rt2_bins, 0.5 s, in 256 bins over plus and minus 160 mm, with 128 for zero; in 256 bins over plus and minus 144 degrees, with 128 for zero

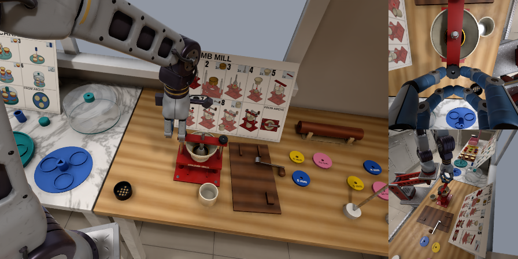R 562 -324 191, 0 0 -100, -96 27 0, 20, tips 18 -18 146, 18 18 146, -18 6 142, -18 -5 142. Base. Camera 126 -239 708, 63 -20 -75, -23 -97 7

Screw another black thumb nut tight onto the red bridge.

0 132 126 128 128 128 112 244 128 126 128 128 130 130 128 130 130 128 126 130 128 128 128
